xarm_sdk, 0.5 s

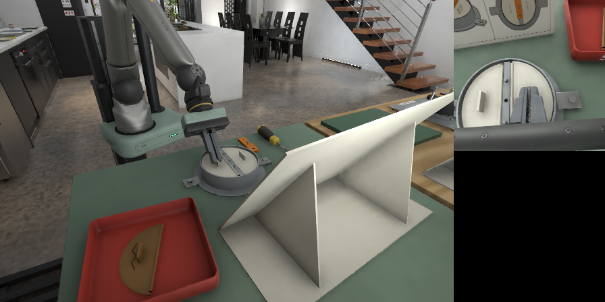R 590 -19 58, 66 -21 -72, -30 -95 0, 3. Base. Camera 981 -338 388, -63 57 -52, 68 74 -1
arm.set_servo_cartesian([590.1, -19.2, 58.1, -180.0, -43.7, -17.3])
arm.set_gripper_position(22)
base.move(0.0, 0.0, 0.0)

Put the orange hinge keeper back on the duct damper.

arm.set_servo_cartesian([590.5, -18.2, 53.9, -180.0, -43.7, -17.3])
arm.set_gripper_position(185)
